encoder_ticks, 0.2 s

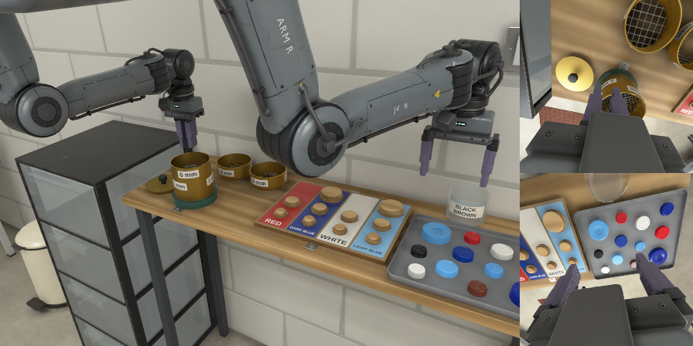R joints 11 4 26 88 -6 -100 -20, 462 -436 174, 0 0 -100, 0 -100 0, 94. L joints 1 0 -4 95 -1 -97 10, 440 217 137, 0 0 -100, 8 -100 0, 17. Torso joints 652. Base. Camera -305 -511 541, 74 50 -45, 53 -84 -6
2178,2097,2340,3048,1979,909,1821,94,2062,2046,2003,3131,2032,950,2162,17,652,0,0,2048

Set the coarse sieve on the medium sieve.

2178,2097,2340,3048,1979,909,1821,94,2158,2040,1993,3011,2063,974,2205,17,652,0,0,2048
